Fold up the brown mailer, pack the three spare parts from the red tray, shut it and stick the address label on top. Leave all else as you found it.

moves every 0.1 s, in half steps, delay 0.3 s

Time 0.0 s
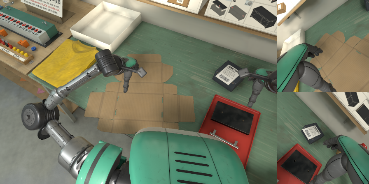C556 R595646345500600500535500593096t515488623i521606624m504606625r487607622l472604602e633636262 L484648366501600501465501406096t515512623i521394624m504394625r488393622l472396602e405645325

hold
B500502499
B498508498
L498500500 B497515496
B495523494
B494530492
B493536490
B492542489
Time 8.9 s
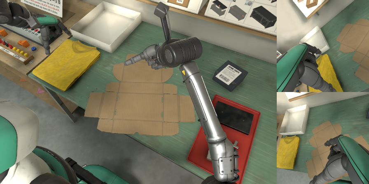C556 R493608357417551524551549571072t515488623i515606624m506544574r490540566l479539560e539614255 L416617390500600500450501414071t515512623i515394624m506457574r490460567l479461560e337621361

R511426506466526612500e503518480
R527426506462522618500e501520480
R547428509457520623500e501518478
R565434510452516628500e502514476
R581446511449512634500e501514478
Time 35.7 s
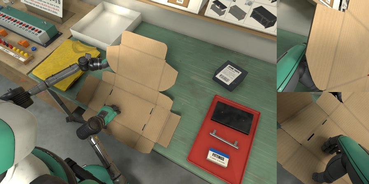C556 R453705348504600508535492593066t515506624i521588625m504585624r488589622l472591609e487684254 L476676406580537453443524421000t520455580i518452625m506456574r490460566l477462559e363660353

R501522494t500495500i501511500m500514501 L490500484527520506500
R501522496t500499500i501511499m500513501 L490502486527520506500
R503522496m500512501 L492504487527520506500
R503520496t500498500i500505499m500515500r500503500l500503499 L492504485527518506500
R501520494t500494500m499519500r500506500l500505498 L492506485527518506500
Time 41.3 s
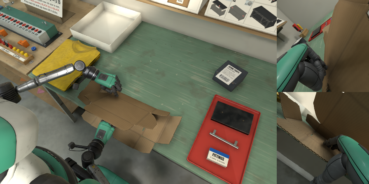C556 R452716346521579557528439574096t515488623i521606624m504607625r487607622l472604603e491684235 L461694379534594489411535530000t521456580i517452624m506456574r490460566l477462559e352655354

Rm500483501 L526472544i500503499
Ri500503498 L527480547
L529492549
Ri500504498 L529502549i500501500
L529508549i500498501
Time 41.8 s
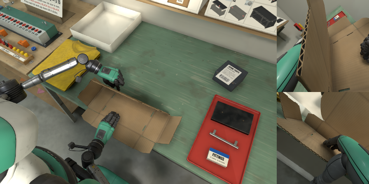C556 R452716346521579557528439574096t515488623i521607624m504607625r487607622l472604603e491684235 L465690386533594489411535530000t521456580i518455624m506456574r490460566l477462559e358654357

R501512496 L514500553
R501510496 L481478558
R501506496m501482502 L452462561i499498501
R501504496 L434466559e479470515
R500502498i500503499 L425476551
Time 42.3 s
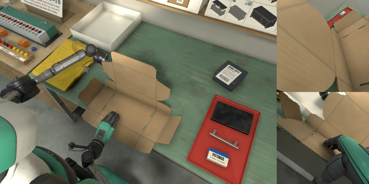C556 R452716346521580557528439575096t515488623i521607624m504607625r487607622l472604603e491684235 L469688402533594488411535530000t521456580i518453624m506456574r490460566l477462559e373650361

R500502498i500501500m500485501 L420484548
R500500498i500499500m500487501 L420488530500500502500i500499500
R501500496 L428490495
R501498496m500491501 L435494462
R501498496m500493501 L441494436
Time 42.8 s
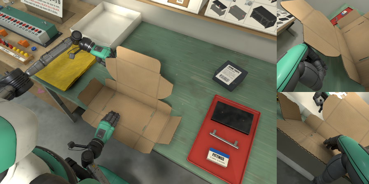C556 R452715346521580556528440575096t515488623i521608623m504602626r487607622l472604603e491684235 L451682414533594489411535530000t521456580i517453624m506456574r490460566l477462559e368645363

R500496498m500495500 L461496425i500498501e410500468
R500496498m500498500 L495504424498500500500e439498474
R502494500m499500500 L529512428
R502494500m499503500 L553518433
R504496501500504500500m500508499 L564524439
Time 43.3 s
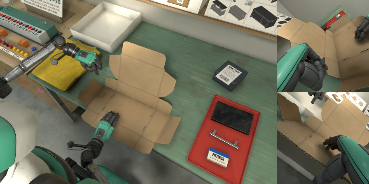C556 R452713345521581555528441576096t515488623i521606624m504597626r487607622l472604603e491684234 L437680401532594490411534530000t521456580i518454624m506456574r490460566l477462559e346646357

R510502500500510500500m500508499 L567534446
R512508500500514500500m500507499 L564546453
R512510500500516500500 L561558461
R512508500500514500500 L547552473e531522497
R506504499 L522528487
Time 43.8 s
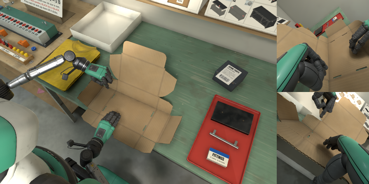C556 R454713345524581554533441574096t515488623i521606624m504605626r487607622l472604603e489684235 L454689383532594489411534530000t521456580i518452625m506456574r490460566l477462559e348652355

L507506497
hold
hold
hold
hold
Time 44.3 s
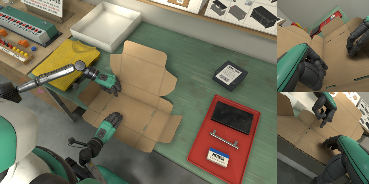C556 R455714345527581552537441572096t515488623i521606624m504606625r487607622l472604603e487685235 L460696380532594489411534530000t521456580i518452625m506456574r490460566l477462559e352655354

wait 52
L499524492500496500500
L500548484500492500500
L500554486
R500496500 L499544494
R506476503500498500500e513498506 L500528500
R511456506500496500500 L498520500i499499500
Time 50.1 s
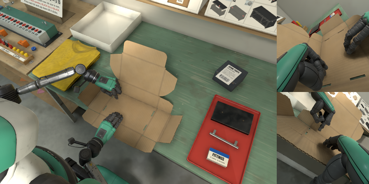C556 R455714345527581552537441572096t515488623i521606624m504606625r487607622l472604603e487685235 L460703378533594489410534527000t521456580i518452625m506456574r490460566l477462559e351658352

R513446508500494500500
R513444508
R509442505500498500500t500501501 Li499498501
R506440503t501503501
R507442509t501505502e503498517
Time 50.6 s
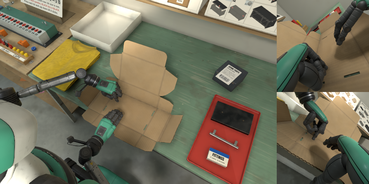C556 R457705345526581553535441573096t515486622i521606624m504606625r487607622l472604603e491684235 L460705378534594490410535527000t521456580i517452624m506456574r490460566l477462559e352659351

R511444522t501508503
R517450533498500502500t501511504 L498518498500500502500i500502500
R520458542495500503500t501511504
R525470548491500503500t501510503 Li500503499
R528480553489500504500 Li500502499
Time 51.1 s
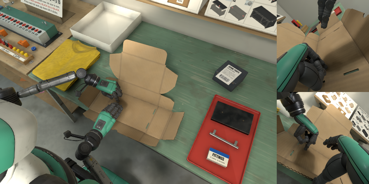C556 R459691348525581553534441573096t515483621i521606624m504606625r487607622l472604603e492684240 L460705378534593490410536526000t521456580i517450625m506456574r490460566l477462559e352659351

R528494553489500506500t500508502 Li500503499
R528506553489500506500e505492545
R529518551489500506500t499509503 Li500502499
R527528549489500504500 Li500503499
R524538542489500504500
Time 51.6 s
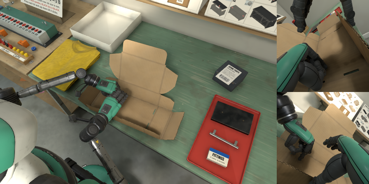C556 R465686360521586546537450578096t516487623i521606624m504607625r487607622l472604603e491683252 L460705378535593490410536526000t521456580i517449625m506456574r490460566l477462559e352659351

R521542536491500505500t498507502 Li501504499
R515530523
R511520510498502500500 Li501506498
Li501508497
Rt498510503
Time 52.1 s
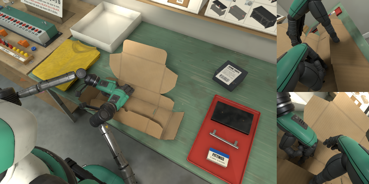C556 R470692369517591538539459582096t516487623i521606624m504607625r487607622l472604603e491682258 L460705378535593490410536526000t521456580i517449626m506456574r490460566l477462559e352659351

R507518505503500496500t498511503
Li501508497
Rt498512503 Li502510496
Li502511496
Rt498513503
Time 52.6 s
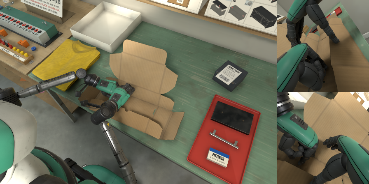C556 R470692370516592536540461583096t516485622i521606624m504607625r487607622l472604603e491681259 L460705378535593490410536526000t521456580i517450625m506456574r490460566l477462559e352659351

Li501509497
Rt498514504 Li502509496
Li502510496
Rt497515504
R506514501
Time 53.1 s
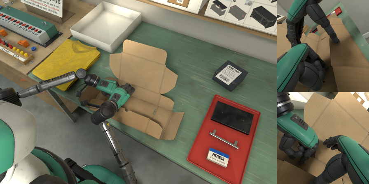C556 R470692370516592535540461583096t516486622i521606624m504607625r487607622l472604603e491682259 L461705378535593490410536526000t521456580i517450625m506456574r490460566l477462559e352659351

R497494483509500493500
R485472463516500490500t497514503
R476466448518500491500e507506457 Li502511496
R469474439517500493500t499504501e506506450 L494520497
R466494434516500490500t501500500e503508442
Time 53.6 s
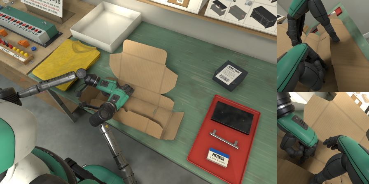C556 R469689366518590540538456581096t514495625i521606624m504607625r487607622l472604603e491682256 L461705378535593490411536526000t521456580i517451625m506456574r490460566l477462559e352659351

R468508434513498492500t501497499e505504440 L494518497i501510496
R489502452502488498500t501494498 L495510495
R512490472488476502500t501491498 L495502495
R523484481481470503500t501492498 L497494495
R525482482481468503500 L500486498
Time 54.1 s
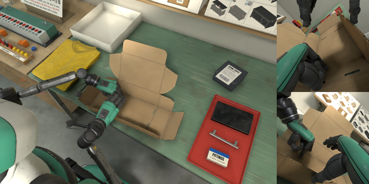C556 R462686351522584550533445577095t514496625i521606624m504607625r487607622l472604603e494683242 L461705378534593490410536526000t521456580i518453624m506456574r490460566l477462559e352659351

R523480481481468503500t501498499 L502480498i500502499
R523480481479468505500 L503480494i499498501
R525480482479468505500 L506488489i499496501
R527482480483468503500t500499500 L510496485i499495502
R533492469490466502500 L515498484
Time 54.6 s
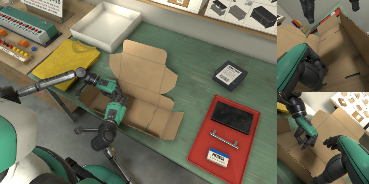C556 R468681345506592538509461592096t515488623i521606624m504607625r487607622l472604603e511674239 L461701377533594490410535526000t521456580i518458622m506456574r490460566l477462559e351658352

R541504456496464501500 L515498484
R544508448500464502500 L513498482i500499500
R544508448502462502500 L513498482e503496505
R544508450500462502500 L513500482
R546508452500464502500 L510500485
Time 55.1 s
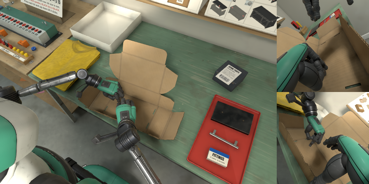C556 R477679335494595531479469593096t515487623i521606624m504607625r487607622l473604603e528654226 L464701373533594490410535526000t521456580i517453624m506456574r490460566l477462559e352658352

R545508456500468502500 L510500485
R545508458502470502500 L510500485
R543510458500468502500 L512498486
R545510456500468502500 L513498484
R545510454500466502500 L513498484
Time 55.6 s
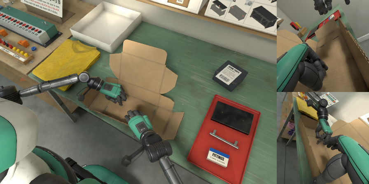C556 R488681323483595528451467581096t515487623i521606624m504607625r487607622l473604603e534626212 L467701368533594490410535526000t521456580i518454624m506456574r490460566l477462559e353658352

R546508452500464502500 L513500484
R534506463502470502500 L510500487
R515504480500484502500
R503504494
hold
